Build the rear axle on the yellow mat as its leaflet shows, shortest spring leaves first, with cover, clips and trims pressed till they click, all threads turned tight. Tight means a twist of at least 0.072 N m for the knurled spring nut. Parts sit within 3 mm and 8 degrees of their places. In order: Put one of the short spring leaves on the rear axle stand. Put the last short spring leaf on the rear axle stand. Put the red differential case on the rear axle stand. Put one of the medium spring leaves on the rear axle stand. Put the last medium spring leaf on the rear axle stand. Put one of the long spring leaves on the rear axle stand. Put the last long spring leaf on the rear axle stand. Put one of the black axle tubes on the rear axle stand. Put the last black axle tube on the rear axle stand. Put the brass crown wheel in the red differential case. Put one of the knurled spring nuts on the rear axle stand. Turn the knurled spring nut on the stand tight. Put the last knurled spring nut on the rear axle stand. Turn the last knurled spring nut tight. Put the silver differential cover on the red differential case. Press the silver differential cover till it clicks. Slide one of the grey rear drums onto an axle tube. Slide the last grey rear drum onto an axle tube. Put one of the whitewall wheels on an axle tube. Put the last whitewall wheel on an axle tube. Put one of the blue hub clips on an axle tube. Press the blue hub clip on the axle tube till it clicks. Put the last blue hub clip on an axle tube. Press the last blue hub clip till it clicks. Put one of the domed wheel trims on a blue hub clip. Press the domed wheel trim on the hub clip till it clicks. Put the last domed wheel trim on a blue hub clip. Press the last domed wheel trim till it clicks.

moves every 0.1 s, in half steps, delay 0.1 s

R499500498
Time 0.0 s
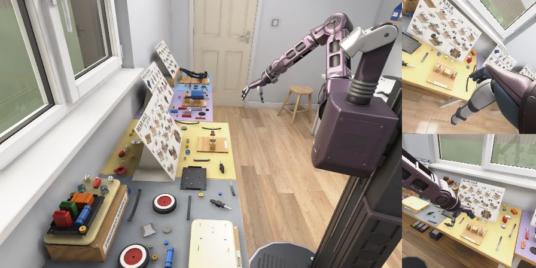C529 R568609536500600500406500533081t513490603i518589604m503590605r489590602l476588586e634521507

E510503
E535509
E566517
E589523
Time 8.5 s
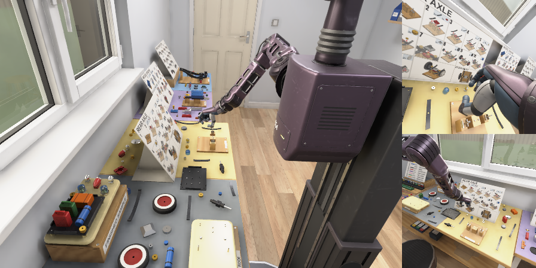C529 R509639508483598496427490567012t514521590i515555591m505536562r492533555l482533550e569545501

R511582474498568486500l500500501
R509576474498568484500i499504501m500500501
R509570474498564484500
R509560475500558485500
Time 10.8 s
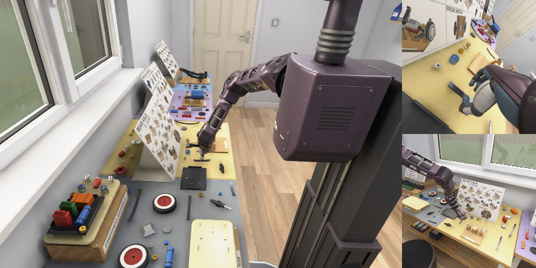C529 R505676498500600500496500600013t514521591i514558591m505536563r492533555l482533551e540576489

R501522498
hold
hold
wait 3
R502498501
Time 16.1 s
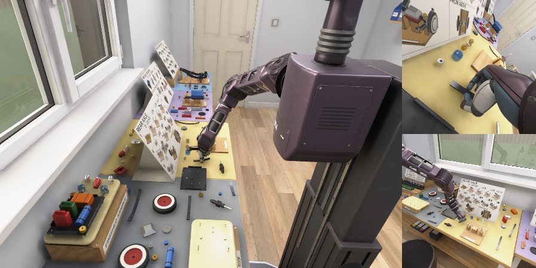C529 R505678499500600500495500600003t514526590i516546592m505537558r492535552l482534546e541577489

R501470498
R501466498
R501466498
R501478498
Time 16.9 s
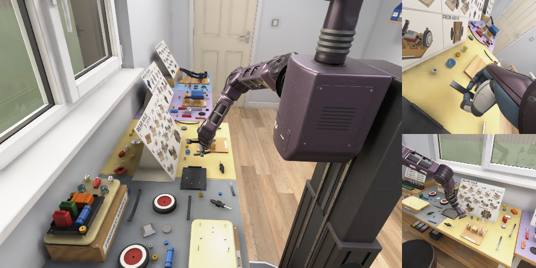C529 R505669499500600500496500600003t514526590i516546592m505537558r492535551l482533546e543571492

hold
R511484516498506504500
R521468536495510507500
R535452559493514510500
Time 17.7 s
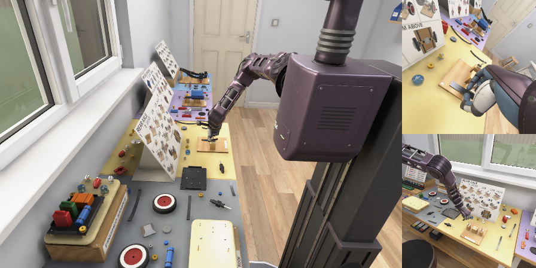C529 R517656518487599496507505600003t514525590i516546591m505537558r492535551l482533546e559556500

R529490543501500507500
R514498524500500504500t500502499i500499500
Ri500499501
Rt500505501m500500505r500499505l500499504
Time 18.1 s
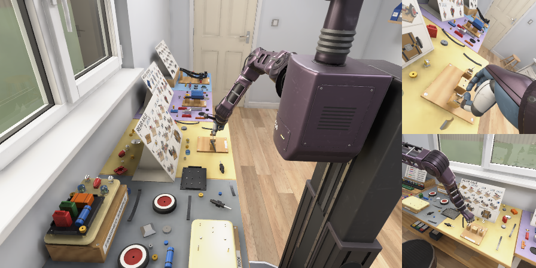C529 R521655524483599496508505600000t514527589i516543590m505537557r492535551l482533546e562553501

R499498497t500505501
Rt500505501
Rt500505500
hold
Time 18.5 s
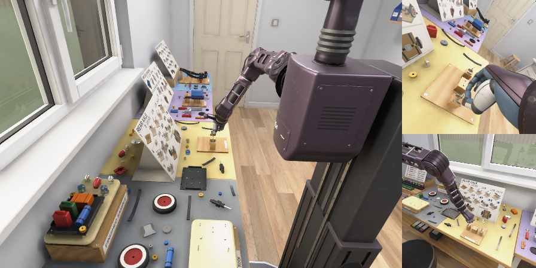C529 R521655524484599496508505600000t514532591i516542591m505536562r492534556l482532550e562553501

Rt500505500
Rt500501499i500498499r500500499
R499492487501492498500t501499499i500500499
R496484470503478497500t500493500i499507500
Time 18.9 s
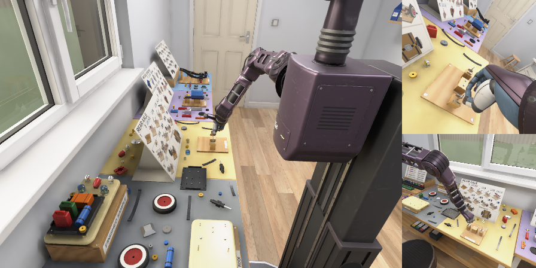C529 R521654524484599496506505600000t514533591i516543591m505537562r492534555l482532550e562553501

R492482453504466495500t500489501i498513500r500500501
R490488439505456493500t500489500i498513500r500500501
R491502435506452492500
R494520438509450491500
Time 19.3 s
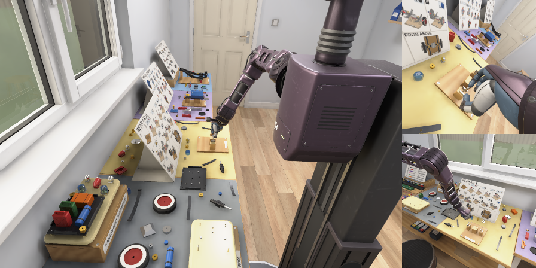C529 R519652512490599496476501597012t514522591i514556591m505537562r492533556l482532550e564551501

R498540440507452490500
R501556439507452490500
R502556451507460490500
R502544466503472493500
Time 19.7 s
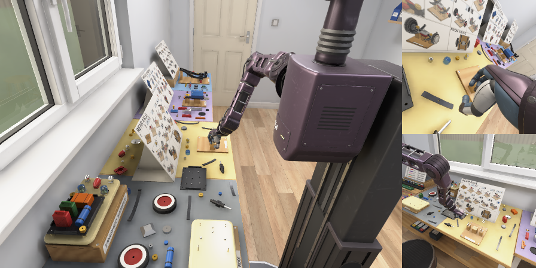C529 R520663501498600500445499584013t514521590i514557591m505537562r492534556l482532550e559559499

R503526479502484496500
R502510490
hold
hold
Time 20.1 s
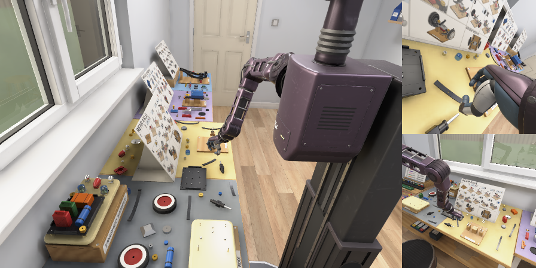C529 R520666498500600500439500580013t514521590i514557591m505537562r492534556l482532550e558562499

R485518489498500499500
R472536479498498499500
R473544477
R481544483
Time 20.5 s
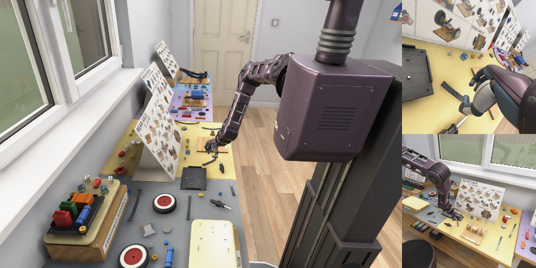C529 R516672495500600499439501579013t514521590i514557591m505537562r492534556l482532550e554568496

R491542491
R497534497e482528486
R501520498
hold
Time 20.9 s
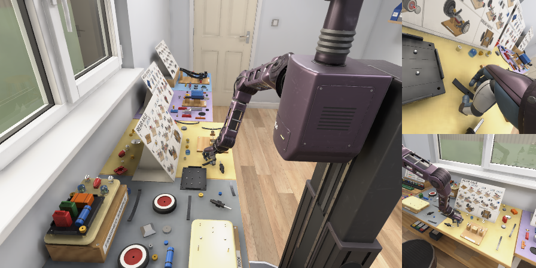C529 R515680494500600499439501579013t514521590i514557591m505537562r492534556l482532550e551574493

hold
hold
R499500497
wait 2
R500502500
Rt500505500i500496500
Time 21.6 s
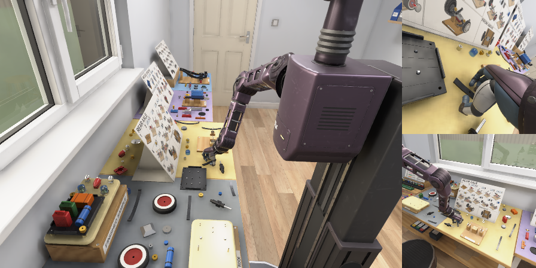C529 R515680494500600499439501579013t514521590i514557591m505537562r492534556l482532550e551575493

hold
Ri500496501
Ri500496501
Rt500501500i500496501
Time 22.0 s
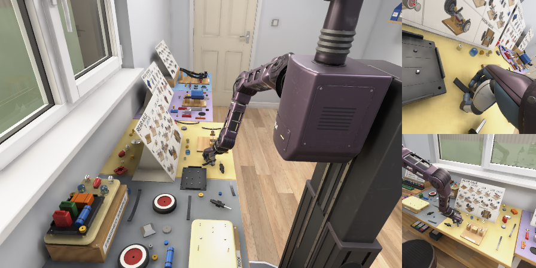C529 R515680494500600499439500579006t515526590i515553592m505537562r492534556l482532550e551575493

Rt500497500i501495500
Ri501495500
Ri501495500
Ri500495500
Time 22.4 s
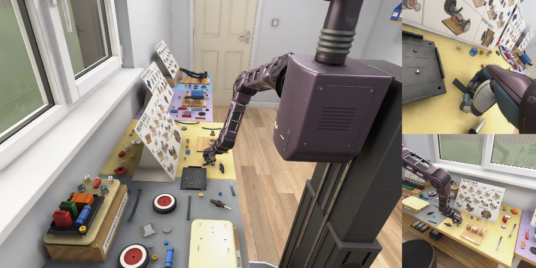C529 R515680494500600499439501579006t514523590i516547592m505537562r492534556l482532550e551575493

Rt500499500i500495500
Rt500502499i500499499
Rt500504499i500499499m500500498r500500498l500501498
Rm500500497l501500498
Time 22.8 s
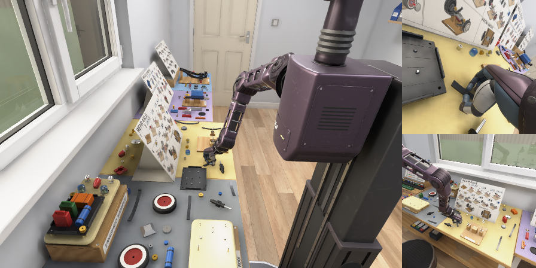C529 R515680494500600499439501579004t514524590i516545591m505537562r492534555l482533550e551575493

Ri500498499r500500497l501500498
Rm500500497l500500498
Rr500500498
Rr500501498
R499498497
R499492497
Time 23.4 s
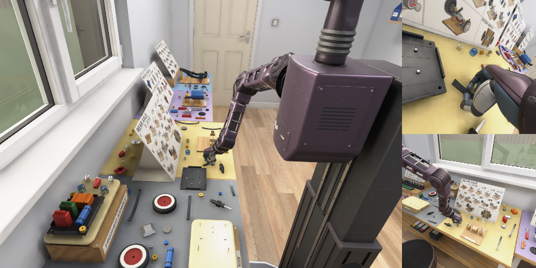C529 R515680494500600499439501579003t515526590i516546592m506537558r492534551l482533547e551575493

R498484499
R500478500
R501474498
R501472498
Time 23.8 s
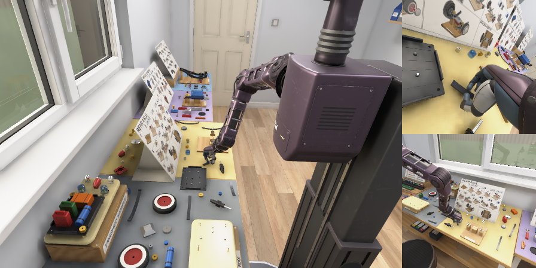C529 R515677494500600499439501579003t515526590i516546592m506537558r492534551l482533547e552572495

R501468498
R499464497
R498470499
hold
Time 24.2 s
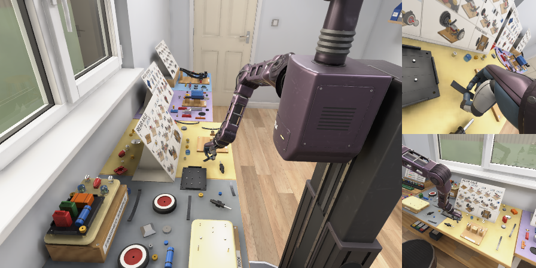C529 R515670494500600500439500579003t515526590i516546592m506537558r492534551l482533547e554567497

R501496498
hold
hold
R497490507499510502500
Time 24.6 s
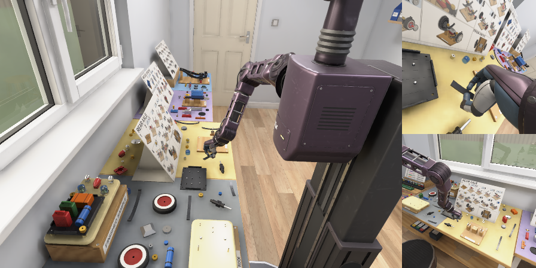C529 R515669494500600499439501579003t515526590i516546592m506537558r492534551l482533547e554566497

R494480519498524504500t500502499i501495498l500501499
R497470536498536504500
R502464549498546505500
R514458567494552508500
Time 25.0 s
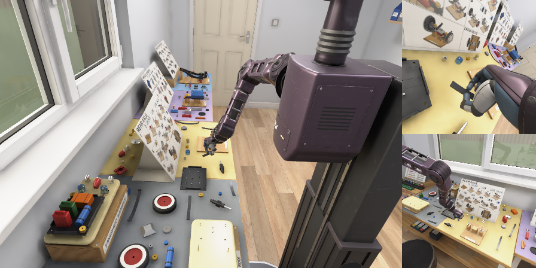C529 R514664500498600498455500590003t515526591i516545592m506537558r492534551l482534546e556562498

R524458580494554508500
R528462585494552508500
R524472579494546508500
R517482560494536508500
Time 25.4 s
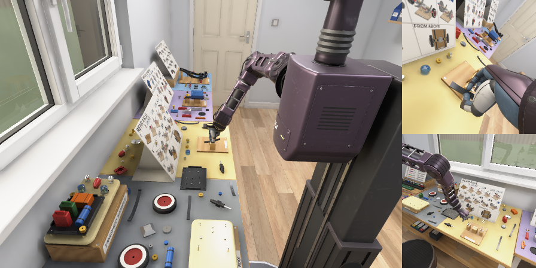C529 R519657517490599496492503600003t515526591i516545592m506537558r492534551l482534546e561555500

R510490542497524507500
R506496520498512504500
R502498505
hold
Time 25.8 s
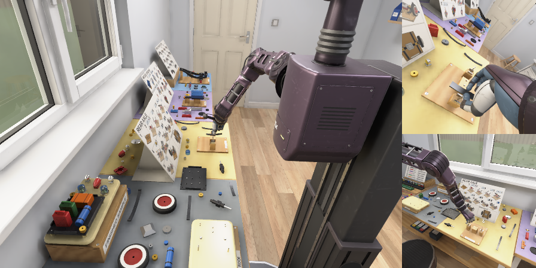C529 R521655524485599495507506600003t515525591i516545592m506537558r492534551l482534546e562553501

hold
hold
hold
R499500497
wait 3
R500500496501500503500
